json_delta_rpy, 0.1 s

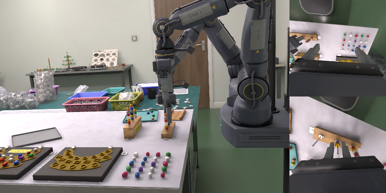R 402 108 911, 0 0 -100, -44 90 0, 22. L 363 331 1079, 0 0 -100, 0 100 0, 110. Base. Camera 208 1390 1297, 22 -95 -21, -98 -20 -8

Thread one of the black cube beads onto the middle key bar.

{"right": {"position": {"x": 0.1, "y": 0.1, "z": 2.6}, "grip": 0.27}}
